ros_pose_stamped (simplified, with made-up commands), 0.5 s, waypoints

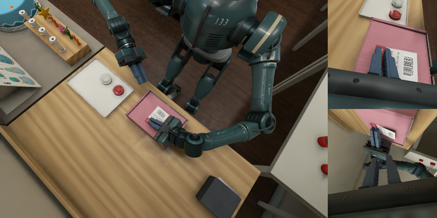R 434 -67 181, 40 81 -44, -82 11 -56, 16. L 531 49 95, 1 -86 -52, -100 1 -4, 6. Base. Camera 626 155 698, -27 -16 -95, -59 81 3
right_pose: {position: {x: 0.4340, y: -0.0667, z: 0.1810}, orientation: {x: -0.658, y: 0.534, z: 0.118, w: 0.518}}
right_gripper: {position: 0.0160}
left_pose: {position: {x: 0.5309, y: 0.0493, z: 0.0948}, orientation: {x: 0.606, y: -0.625, z: 0.358, w: 0.337}}
left_gripper: {position: 0.0055}
base: {forward: 0.0000, left: 0.0000, turn_left: 0.000}

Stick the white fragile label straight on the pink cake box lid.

right_pose: {position: {x: 0.4261, y: -0.1019, z: 0.1927}, orientation: {x: -0.658, y: 0.535, z: 0.117, w: 0.516}}
right_gripper: {position: 0.0584}
left_pose: {position: {x: 0.5174, y: 0.0528, z: 0.1073}, orientation: {x: 0.609, y: -0.628, z: 0.353, w: 0.334}}
left_gripper: {position: 0.0078}
